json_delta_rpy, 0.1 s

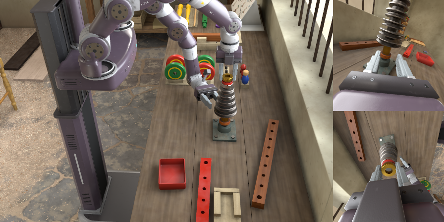R 532 -74 1082, 0 0 -100, -100 4 0, 41. L 492 3 891, 44 -90 0, -89 -44 8, 45. Base. Camera 447 -1319 1869, -10 79 -61, 99 9 -5

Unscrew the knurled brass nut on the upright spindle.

{"right": {"position": {"x": -0.5, "y": 0.3, "z": 0.1}, "rotation": {"roll": 0.0, "pitch": 0.0, "yaw": 11.8}, "grip": 0.33}}
